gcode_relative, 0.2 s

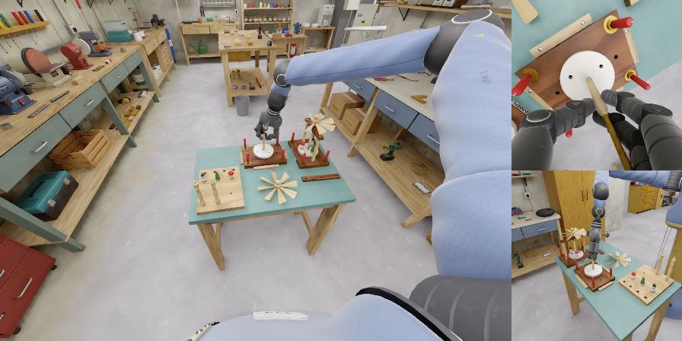R 906 -218 148, 32 10 -94, 54 80 27, 0, tips 0 -13 176, 15 15 179, -15 5 176. Base. Camera 137 -21 697, 69 -13 -71, -19 -98 0

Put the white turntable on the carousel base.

G91 G1 X0.3 Y0.1 Z-5.1 A-0.2 B0.3 C-0.3 S0.0
